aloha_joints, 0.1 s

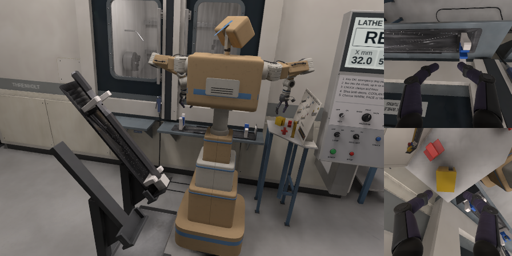R joints 100 53 -124 83 -60 10 -14, 417 -440 908, 6 6 -100, -71 71 1, 62, tips 0 -40 146, 0 39 147. L joints 90 57 -119 130 -52 -36 63, 346 297 898, 37 -7 -93, 0 100 -7, 37, tips 0 28 146, 0 -26 147. Torso joints 566. Base. Camera -1496 -102 1525, 90 17 -40, 20 -98 4
[1.576, 0.994, -2.080, 2.261, -0.910, -0.636, 1.101, 0.29, 0.000, 0.028, 0.146, 0.000, -0.026, 0.147, 1.748, 0.931, -2.165, 1.456, -1.041, 0.171, -0.246, 0.49, 0.000, -0.040, 0.146, 0.000, 0.039, 0.147, 0.566, 0.000, 0.000, 0.000]

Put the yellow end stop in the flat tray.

[1.574, 1.002, -2.080, 2.259, -0.903, -0.634, 1.090, 0.29, 0.000, 0.027, 0.147, 0.000, -0.026, 0.147, 1.749, 0.928, -2.164, 1.459, -1.043, 0.169, -0.241, 0.49, 0.000, -0.040, 0.146, 0.000, 0.040, 0.147, 0.566, -0.001, -0.018, 0.000]
